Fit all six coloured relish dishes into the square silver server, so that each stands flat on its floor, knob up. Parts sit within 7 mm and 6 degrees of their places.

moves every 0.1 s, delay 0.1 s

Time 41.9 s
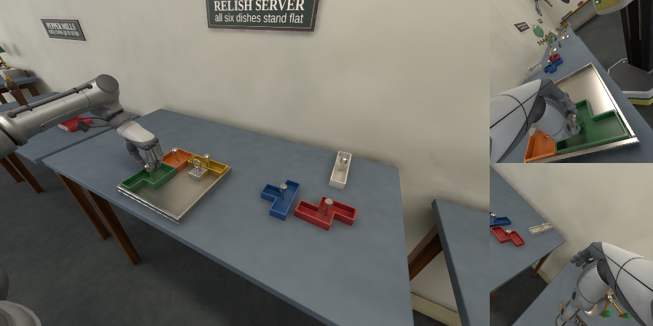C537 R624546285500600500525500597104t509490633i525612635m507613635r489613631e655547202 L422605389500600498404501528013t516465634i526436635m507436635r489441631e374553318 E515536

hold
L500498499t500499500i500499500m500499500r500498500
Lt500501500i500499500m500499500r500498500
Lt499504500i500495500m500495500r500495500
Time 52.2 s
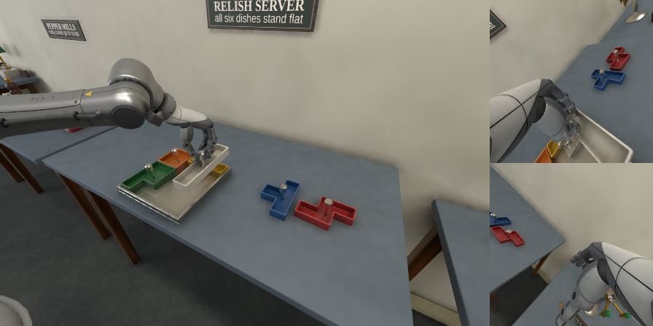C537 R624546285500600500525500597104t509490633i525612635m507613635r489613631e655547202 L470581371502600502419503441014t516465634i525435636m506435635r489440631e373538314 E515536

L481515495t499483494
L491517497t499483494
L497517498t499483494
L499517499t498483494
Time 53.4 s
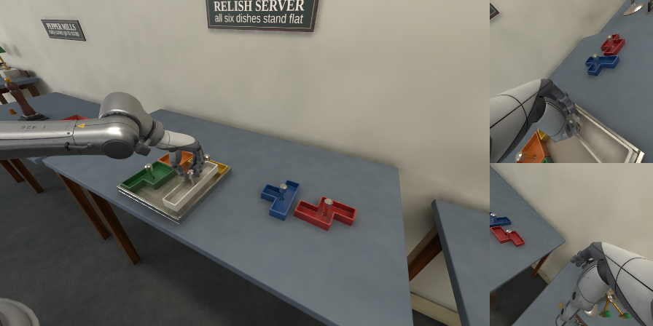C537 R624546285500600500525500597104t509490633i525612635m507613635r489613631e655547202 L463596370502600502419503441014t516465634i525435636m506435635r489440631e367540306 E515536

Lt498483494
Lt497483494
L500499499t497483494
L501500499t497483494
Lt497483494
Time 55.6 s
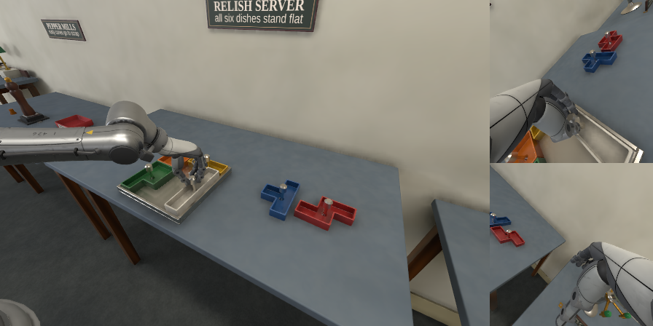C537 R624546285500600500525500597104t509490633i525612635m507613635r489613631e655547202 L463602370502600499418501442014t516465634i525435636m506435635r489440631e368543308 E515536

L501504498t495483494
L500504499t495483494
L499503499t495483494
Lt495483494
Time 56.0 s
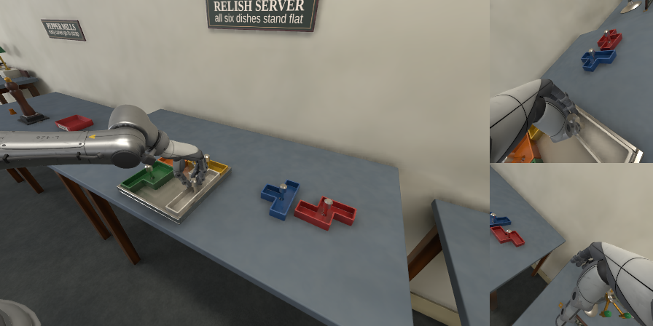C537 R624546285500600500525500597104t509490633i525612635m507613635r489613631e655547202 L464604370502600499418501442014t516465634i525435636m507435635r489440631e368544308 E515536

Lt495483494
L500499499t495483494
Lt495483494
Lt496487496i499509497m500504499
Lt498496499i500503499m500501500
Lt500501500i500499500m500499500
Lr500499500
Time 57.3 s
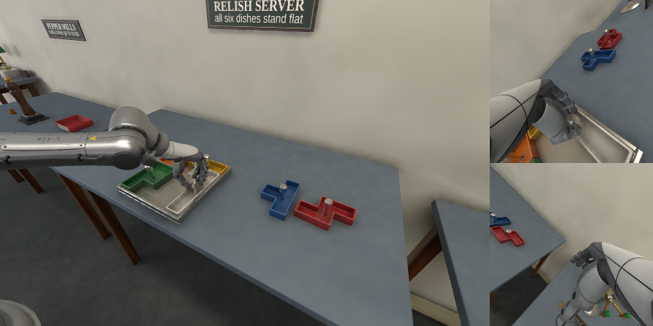C537 R624546285500600500525500597104t509490633i525612635m507613635r489613631e655547202 L464605370502600499418501442024t515470634i525430636m507429636r489434631e368544308 E515536

L499495499t499504500i500495500r500492500
L500489499
L501476499
L504466498500501500500
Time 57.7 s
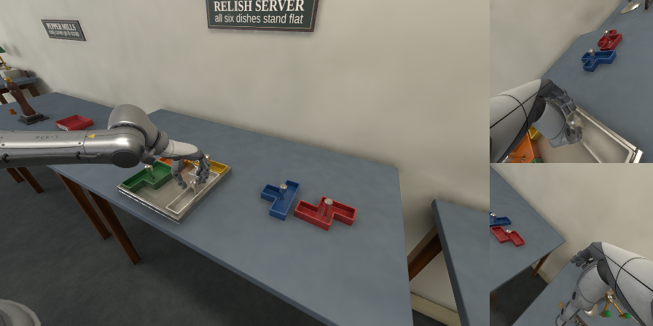C537 R624546285500600500525500597104t509490633i525612635m507613635r489613631e655547202 L463604370502600499418501442039t514477634i525421636m507422636r489422631e368543308 E515536

L511462497500503500500e507486506
L521467495500504500500
L535478493500507501500
L545489491500509501500
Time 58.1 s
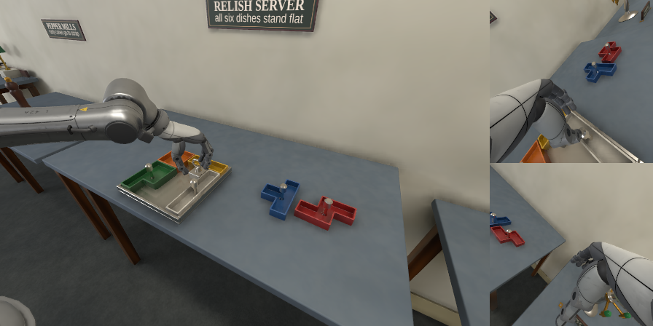C537 R624546285501600500525500597104t509490633i525612635m507613635r489613631e655546203 L468589369502600499417501445040t514477634i525421636m507422636r489421631e370538310 E515536

L553496489500510500500
L556498488500511500500
L557499487500512500500
L557499487501512499500e546508537
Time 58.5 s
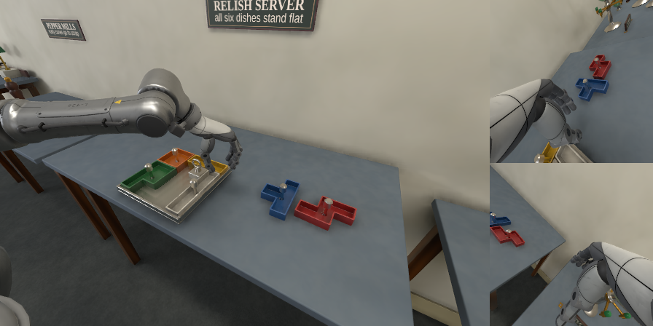C537 R624546285501600500525500597104t509490633i525612635m507613635r489613631e655546202 L489586365500600499410500457040t514477634i525421636m507422636r489421631e383543326 E515536

L558500488501511499500
L557500488500511499500
L557502488500511499500
L557505488501512499500
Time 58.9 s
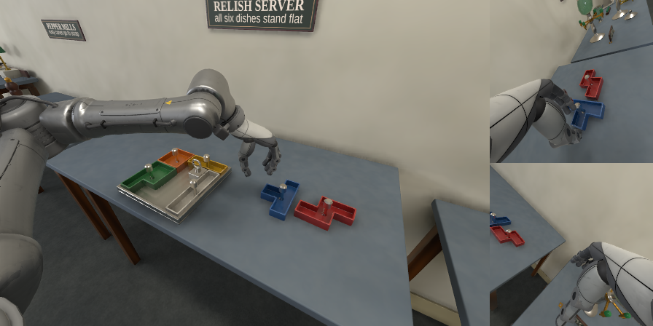C537 R624546285501600500525500597104t509490633i525612635m507613635r489613631e655547202 L514586360500600499404500473040t514477634i525421636m507421636r489421631e403546341 E515536

L557510487501512500500
L556514487500511500500
L554516488500510499500e554512513
L550516490501510498500e549512509
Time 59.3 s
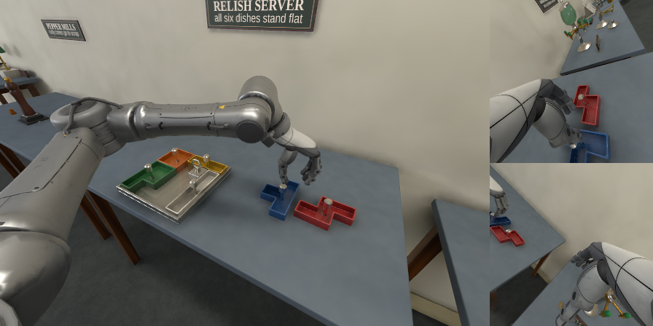C537 R623546285501600500525500597104t509490633i525612635m507613635r489613631e655547202 L535590356499600499401499488040t514477634i525421636m507421636r489421631e426551350 E515536

L540515491501508499500e541510505
L529513493501506499500
L516505497m499500500
L506503498500502499500
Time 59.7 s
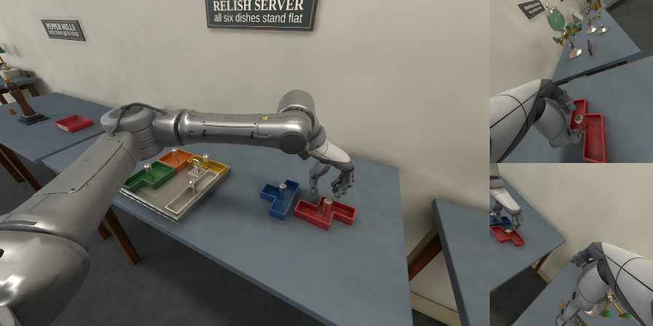C537 R623546285500600500525500597104t509490633i525612635m507613635r489613631e654546202 L556596352499600500400499502040t514477634i525421636m507421636r489421631e443554352 E515536

hold
hold
hold
hold
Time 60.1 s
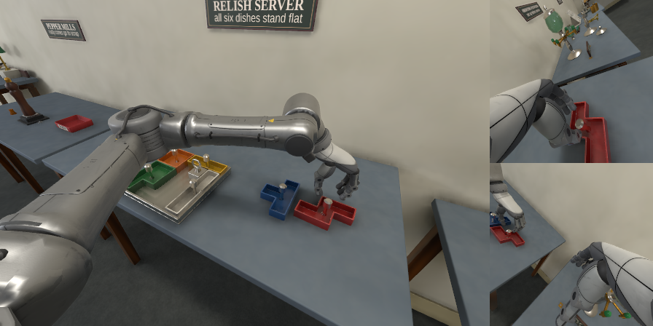C537 R623546285500600500525500597104t509490633i525612635m507613635r489613631e654546202 L558598351500600500400500504040t514477634i525421636m506421636r489421631e445555353 E515536

hold
L498499500
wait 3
L499504499t500498500i500504500m500503500r500502500
L499509499t501495500i500506500m500506500r500504500
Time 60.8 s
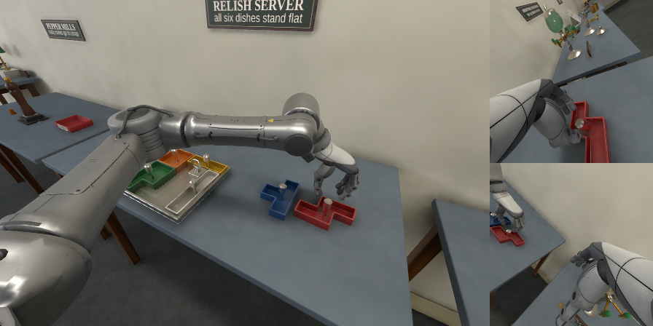C537 R623546285500600500525500597104t509490633i525612635m507613635r489613631e654546202 L558598352500600500400500504040t514477634i525421636m506421636r489421631e445555353 E515536

L499514499i500506500r500504500
L499516500t501496500i500506499m500506499r500504500
L499515499t501497501i500506500m500506500r500504500
L499511499t501497500i500505500r500504500
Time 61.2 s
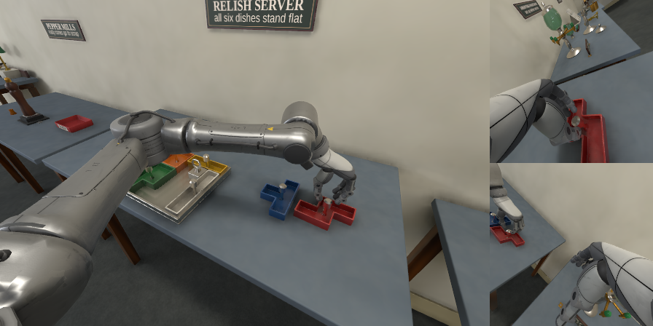C537 R623546285500600500525500597104t509490633i525612635m507613635r489613631e654546202 L558603352500600500400500504028t515473634i525428636m506428635r489426631e445559352 E515536

Lt501496500i500505500m500505500r500504500
L498502499t501495500i500506500m500505500r500504500
Li500506500m500505500r500504500
Lt500501500i500501500m500502500r500504500
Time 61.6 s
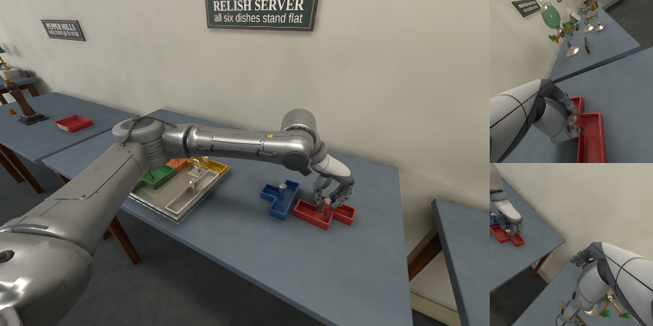C537 R623546285500600500525500597104t509490633i525612635m507613635r489613631e654546202 L558606352500600500400500504018t515469634i525435636m506435636r489431631e445561352 E515536

Lt501489497i499505498m500502499r500506500
Lt502478492i498510495m500505497r500508500
Lt503470489i498515494m500507496
Lt503473490m500508496
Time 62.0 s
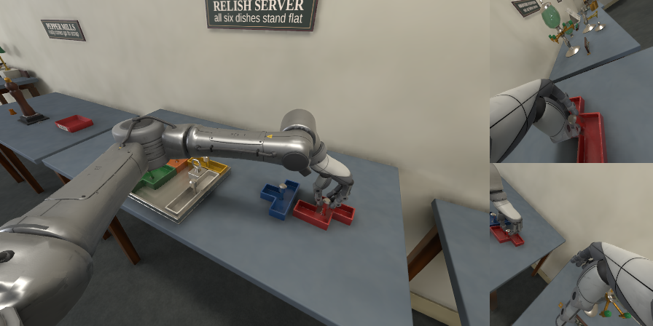C537 R623546285500600500525500597104t509490633i525612635m507613635r489613631e654546202 L558606352500600500400500504014t516467634i525436635m506436635r489438631e445561352 E515536

Lt502474490i498516494m500509496
Lt502475490
L499498499t502476491
L499495499t502478492i497514495m500508497
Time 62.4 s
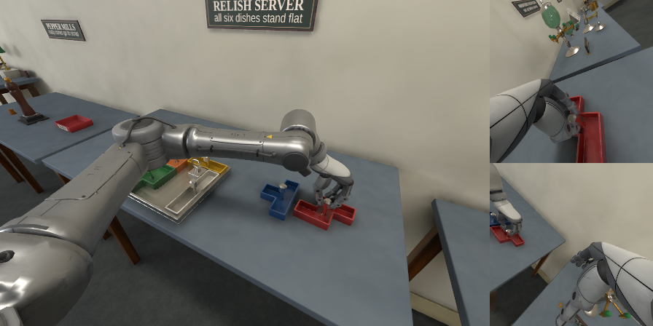C537 R623546285500600500525500597104t509490633i525612635m507613635r489613631e654546202 L558607352500600500400500504013t516465634i526436635m506435635r489441631e445561352 E515536

L499490500501499500500t502479493
L495477501501498500500t501486496i497510497m500506498
L490465502500496499500t501487496
L479454505500492499500t501486496
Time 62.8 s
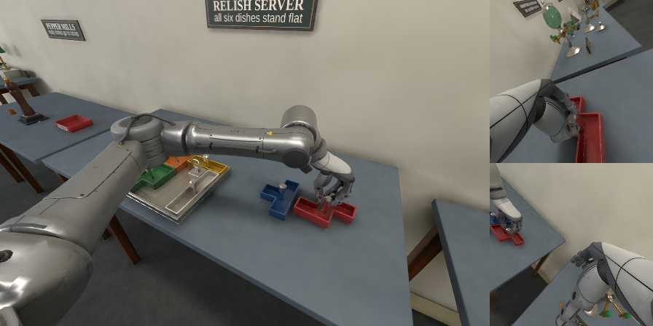C537 R623546285500600500525500597104t509490633i525612635m507613635r489613631e654546202 L557603352500600500400500503014t516466634i525436636m507435636r489441631e444559352 E515536

L467451508500487500500t501484495i498511496m500506497e471468497
L455453512500482500500t501482494i498512495m500507497e461469494
L447460515500479500500t502481494e454475490
L442473517500476500500t501481494e449481486
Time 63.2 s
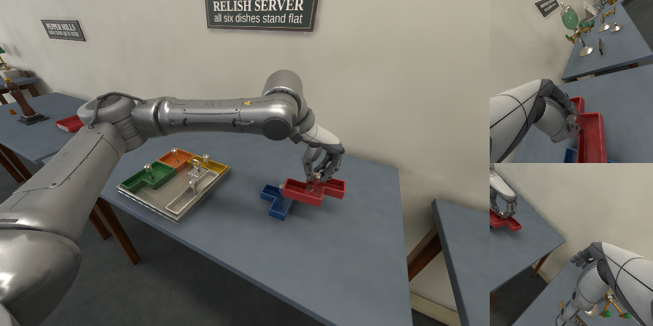C537 R623546285500600500525500597104t509490633i525612635m507613635r489613631e654547202 L548586355500600500401501489014t516466634i525436636m507435635r489441631e432547351 E515536

L441485517499476500500t501481494
L441493517499475500500t501481494
L441498517500475500500t501481494
L440500517500476500500t501481494
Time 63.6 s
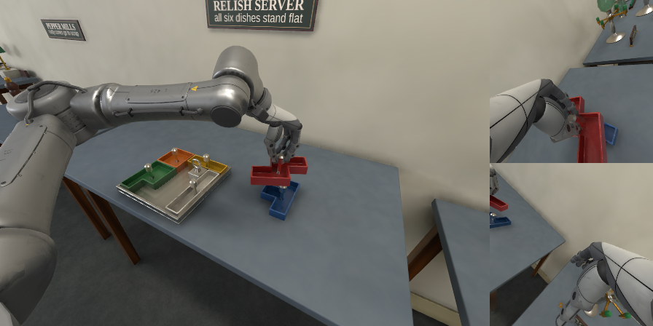C537 R623546285500600500525500597104t509490633i525612635m507613635r489613631e655547202 L525576362501600500410501456014t516466634i525436635m507436635r489441631e411541344 E515536

L440500517500476500500t501481494
L440500517500475500500t501481494
L440500517500475501500t501482494e464491472
L440500517500475501500t501482494
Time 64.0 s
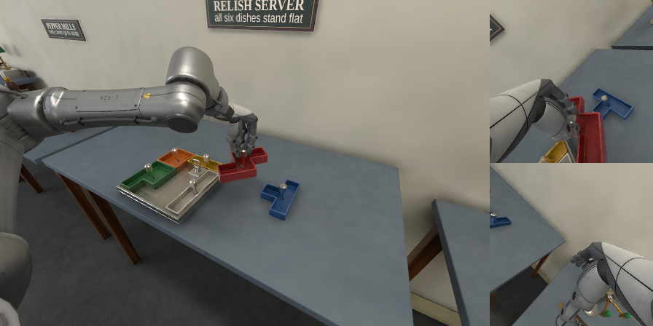C537 R624546285500600500525500597104t509490633i525612635m507613635r489613631e655547202 L498576370503600501434502425014t516466634i525436635m507436635r489441631e392540333 E515536

L441499516501476500500t501482494
L441499516501476500500t501481494
L441499517500476501500t501481494i499511496
L445501516500477501500t501482494
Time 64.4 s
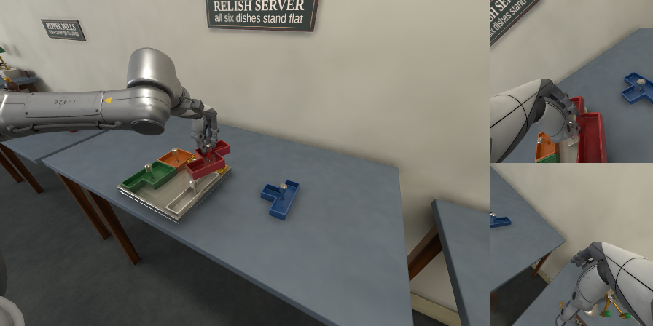C537 R624546285500600500525500597104t509490633i525612635m507613635r489613631e655547202 L473576377502600502464503407014t516466634i525436635m507436635r489441631e379537320 E515536

L450503514500479501500t501482494
L462508511501484501500t501482494
L473514507501489500500t501482494
L486520504500494500500t501482494
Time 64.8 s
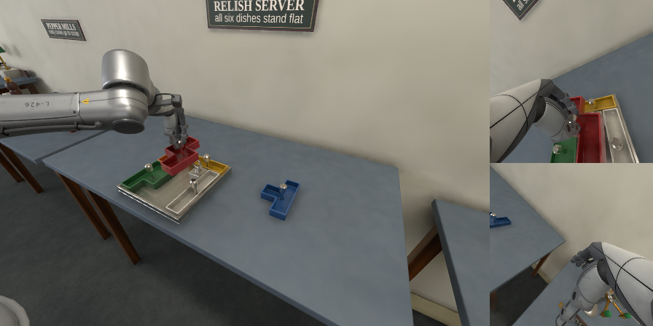C537 R624546285500600500525500597104t509490633i525612635m507613635r489613631e655547202 L453578383501600503493503400013t516466634i526437635m507436635r489441631e372536311 E515536

L494524501t501482494
L499525500500499501500t501482494e500507503
L500525499t501482494
L500522499t501482494
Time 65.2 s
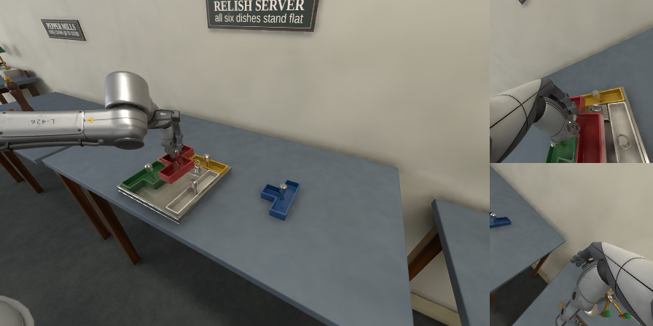C537 R624546285500600500525500597104t509490633i525612635m507613635r489613631e655547202 L449588384501600503499503400013t516466634i526437635m507435635r489441631e371539310 E515536

L500518498t501482494
L500511499t501482494
L499505499t501482494
L499501499t502482494
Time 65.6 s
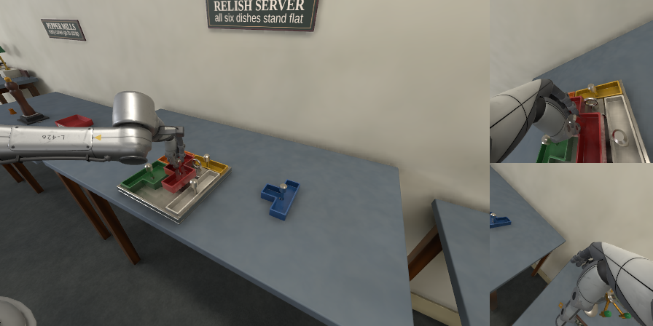C537 R624546285500600500525500597104t509490633i525612635m507613635r489613631e655547202 L449596384501600503499503400013t516466634i526437635m507435635r489441631e371542311 E515536

Lt502482494
Lt502482494
Lt502482494m499507496
Lt502482494
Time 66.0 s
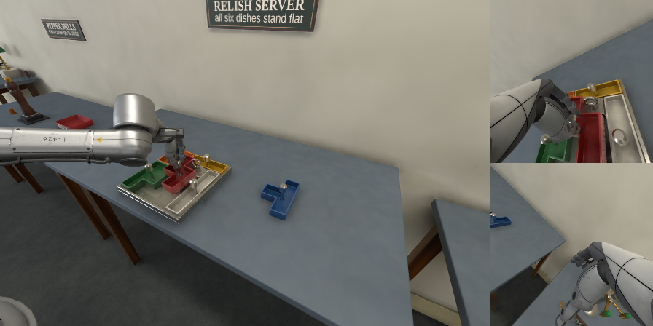C537 R624546285500600500525500597104t509490633i525612635m507613635r489613631e655547202 L449596384501600503499503400013t516466634i526437635m507435635r489441631e370542311 E515536

Lt502482494
L500498499t502482494m500507497
L501498499t502482494
Lt502482494
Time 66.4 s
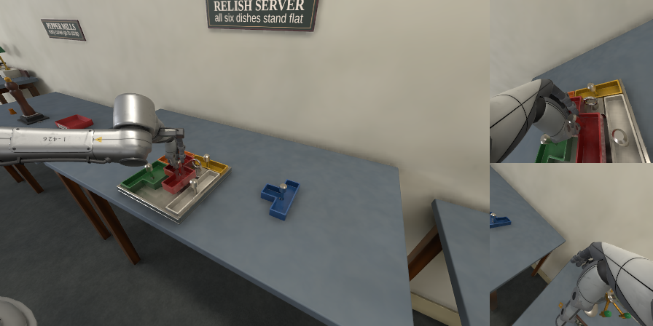C537 R624546285500600500525500597104t509490633i525612635m507613635r489613631e655547202 L449596384501600503499503400013t516466634i526437635m506436635r489441631e370542311 E515536

Lt502482494
Lt502482494
Lt502482494
L499500499500499499500t502482494
L500501499498497498500t502482494
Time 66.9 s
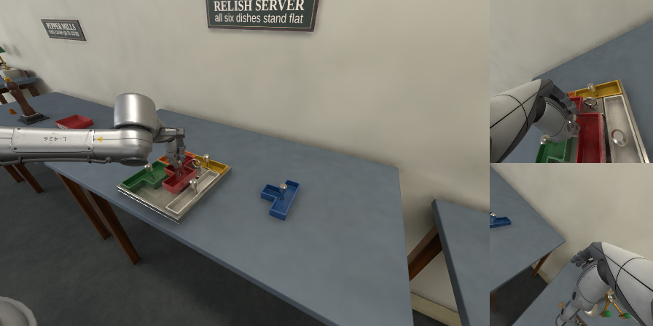C537 R624546285500600500525500597104t509490633i525612635m507613635r489613631e655547202 L449596384501600503499503400013t516466634i526437635m506436635r489441631e371542312 E515536

L500503499498496498500t502482494
L500503499t502482494
L499504499t502482494
L499504499t502482494
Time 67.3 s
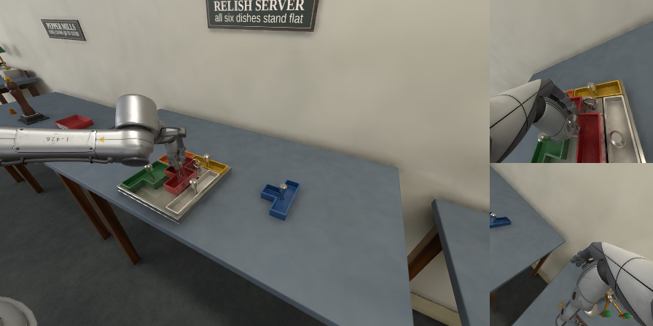C537 R624546285500600500525500597104t509490633i525612635m507613635r489613631e655547202 L450598384503600501503501400013t516466634i526437635m506436635r489441631e371543312 E515536

L500504499t502482494
L500503499t502482494i497512496
L500503499t502482494
L499503499t502482494
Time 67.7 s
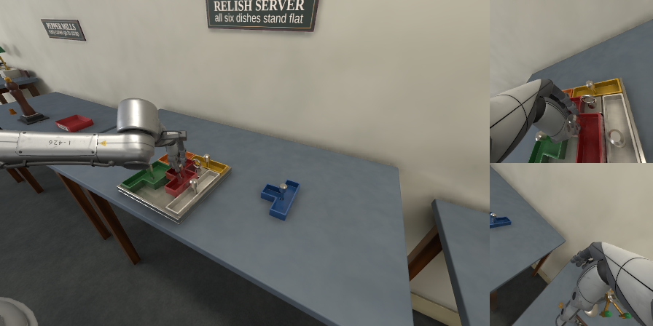C537 R624546285500600500525500597104t509490633i525612635m507613635r489613631e655547202 L450600384503600501503501400013t516466634i525436635m506436635r489441631e371544312 E515536

L500504500t502482494
L500504500t502482494
L501504500t502482494
L500504500t502482494
